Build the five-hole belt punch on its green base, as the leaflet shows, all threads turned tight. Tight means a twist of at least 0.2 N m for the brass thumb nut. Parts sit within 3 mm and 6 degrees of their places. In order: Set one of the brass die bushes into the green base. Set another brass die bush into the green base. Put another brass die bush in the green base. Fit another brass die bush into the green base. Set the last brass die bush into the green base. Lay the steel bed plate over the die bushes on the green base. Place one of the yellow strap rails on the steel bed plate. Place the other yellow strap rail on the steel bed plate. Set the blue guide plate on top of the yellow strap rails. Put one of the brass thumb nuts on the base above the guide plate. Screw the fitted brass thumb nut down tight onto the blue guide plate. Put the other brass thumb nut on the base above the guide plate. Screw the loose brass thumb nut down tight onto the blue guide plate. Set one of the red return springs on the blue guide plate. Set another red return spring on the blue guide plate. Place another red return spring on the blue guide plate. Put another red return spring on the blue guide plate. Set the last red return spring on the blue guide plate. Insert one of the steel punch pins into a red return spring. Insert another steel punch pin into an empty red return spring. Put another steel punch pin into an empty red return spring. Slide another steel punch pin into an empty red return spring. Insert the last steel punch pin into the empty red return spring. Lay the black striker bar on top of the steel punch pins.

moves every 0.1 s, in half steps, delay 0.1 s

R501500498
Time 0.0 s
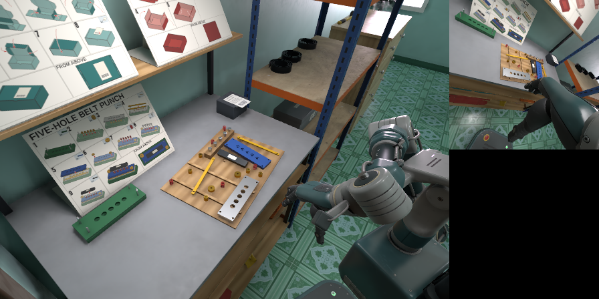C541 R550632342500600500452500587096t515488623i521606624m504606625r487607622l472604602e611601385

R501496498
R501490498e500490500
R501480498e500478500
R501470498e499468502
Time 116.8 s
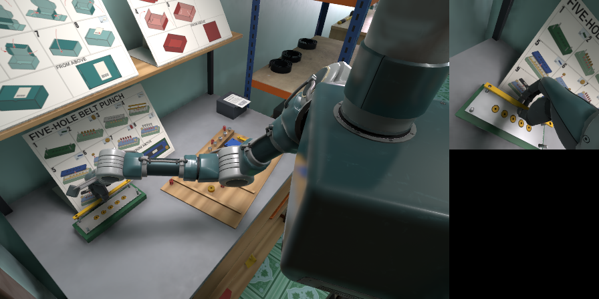C541 R408668382499600499421500561006t515536624i523557625m506557625r490542556l478542551e511625378

R502504494
R500504497
R500504500
R500502500
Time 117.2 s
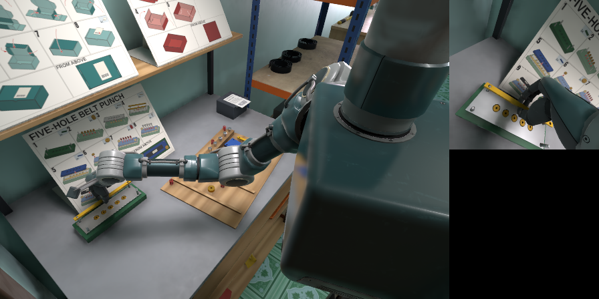C541 R408670382499600499421500562006t515536624i523557625m506557625r490542556l478542551e511626378

R501502498
R502502497
hold
R503500495
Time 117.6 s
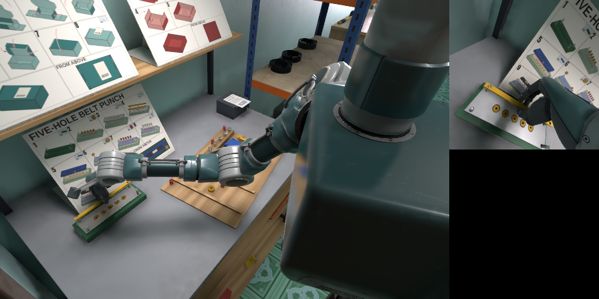C541 R408670382499600499421500562006t515536624i523557625m506557625r490542556l478542551e511626378

R502500497m500493498r500501500
R501502498
hold
R501500498
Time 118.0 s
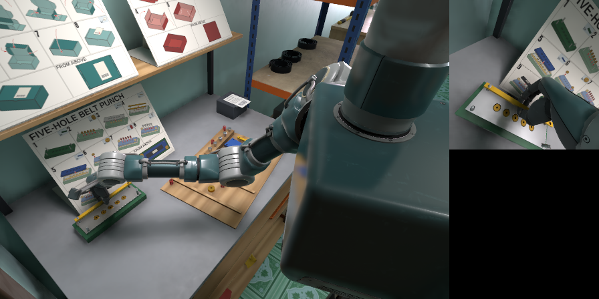C541 R408671382499600499421500562006t515536624i523557625m506557626r490543556l478542551e511626377

hold
hold
hold
R500498497
Rm499492496
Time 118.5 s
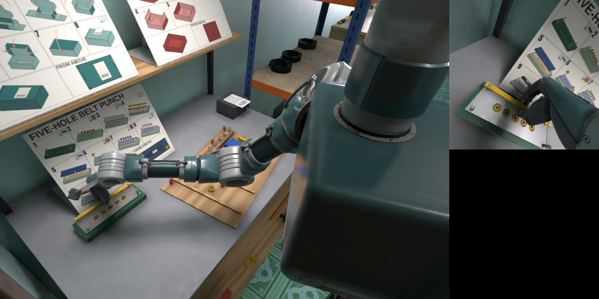C541 R408671382499600499421500562006t515536624i523557625m506557626r490543556l478542551e511626377

R501498498
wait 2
R502498497
hold
R503498495
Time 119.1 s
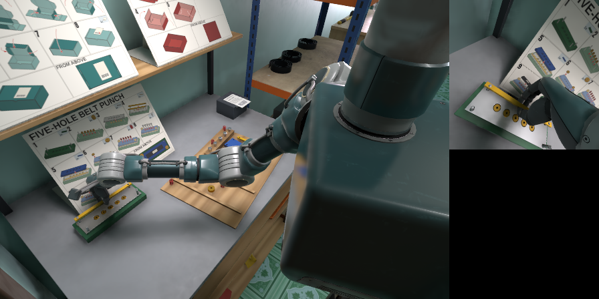C541 R408671382499600499421500562006t515536624i523557625m506557625r490543556l478542551e511626377

hold
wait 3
R501498498
hold
hold
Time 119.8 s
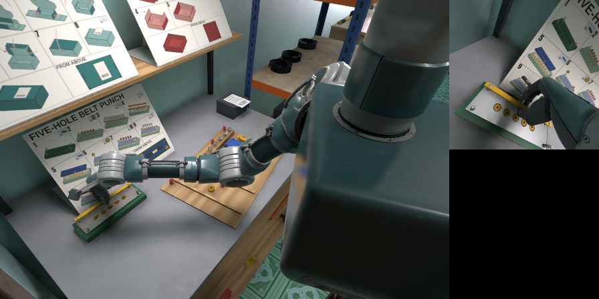C541 R408671382499600499421500562006t515536624i523557625m506557626r490543556l478542551e512626377

R501498498
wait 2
R501502498
R501506498t502511497i499493498m500494497
Rt501504499i500498499m500498499
Rt500499500i500501500m500501500
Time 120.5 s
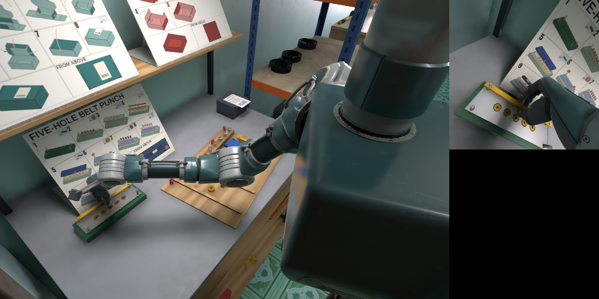C541 R408672382499600499421500562006t515536624i523557625m506557625r490543556l478542551e511626377

Ri500502500m500502500
Rt500499500i500502500m500502500
Rt500498500i500502500m500502500
R501500498t500497500i500505500m500504500r500500503l500500502
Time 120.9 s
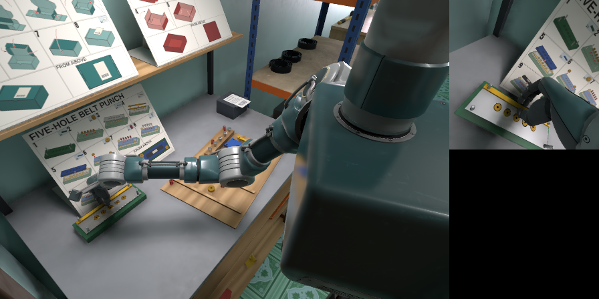C541 R408672382499600499421500562010t515534624i523559626m506559626r490543556l478542551e511626377

Rt500497500i500504500r500498506l501498505
Rr500499504l501496505
Rr500497504l501498504
Rm501501500r500498504l500500503
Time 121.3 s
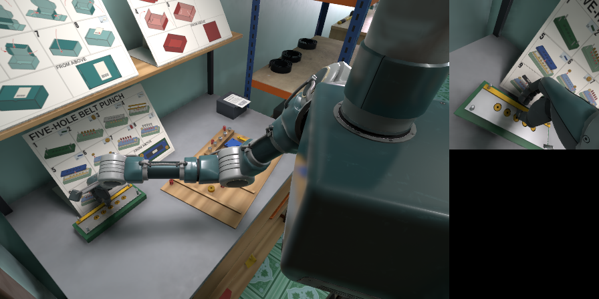C541 R408673382499600499421500562017t515531624i523563626m506563626r490542561l478540555e511626377

Rl500500503
hold
Rr500501501
Rr500501501
R502494497t500497500i500502500m500502500
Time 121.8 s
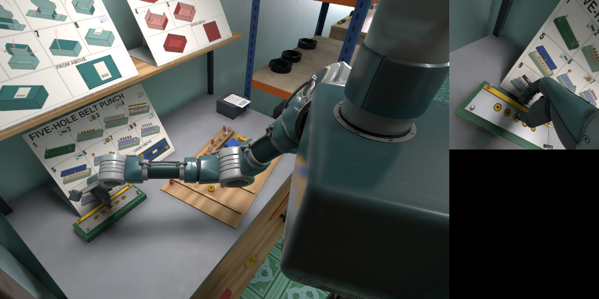C541 R408673382499600499421500562018t515531624i523563626m507564626r490540565l478539559e511626377

R507468500500502500500
R517446507500506500500i500502500
R547452528500514500500
R577474547500522500500
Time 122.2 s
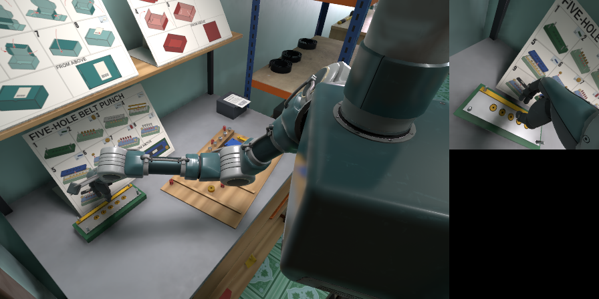C541 R411665384499600499423500564023t515528624i523565626m507566626r490540566l478539559e512626378

R595490556500528500500
R596496558500530500500e573514529
R595500556500530500500
R595500556500530500500
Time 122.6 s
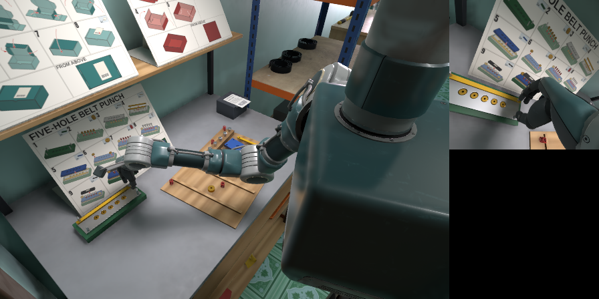C541 R430663396498600499437500578023t515528624i523566626m507566626r490540566l478539559e526629384

R595500556500528500500
R596498558500528500500
R596500558501530498500
R595500556501530498500e569494516
